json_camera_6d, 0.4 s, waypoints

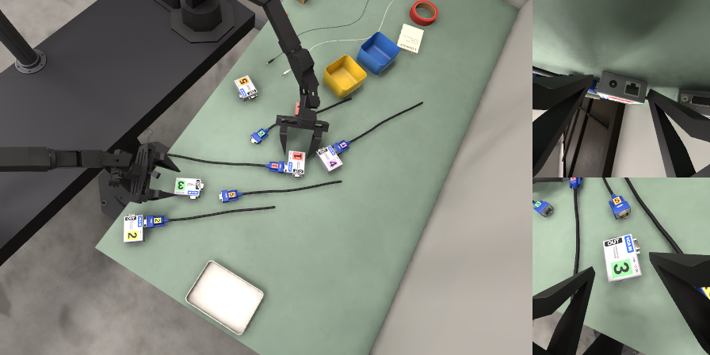R -250 13 968, 66 27 70, -4 94 -33, 66. L 91 -72 1064, -13 94 33, 99 13 4, 66. Camera 992, 7 -33 -94
{"right": {"position": [-0.250, 0.013, 0.968], "rotation": [0.753, -0.190, -0.630, -0.039, 0.943, -0.331], "gripper": 0.066}, "left": {"position": [0.091, -0.072, 1.064], "rotation": [0.007, -0.329, 0.944, 0.991, 0.129, 0.038], "gripper": 0.066}}

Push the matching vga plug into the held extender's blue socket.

{"right": {"position": [-0.243, 0.025, 1.000], "rotation": [0.750, -0.179, -0.636, -0.051, 0.944, -0.325], "gripper": 0.066}, "left": {"position": [0.081, -0.093, 1.033], "rotation": [0.082, -0.334, 0.939, 0.979, 0.205, -0.012], "gripper": 0.066}}
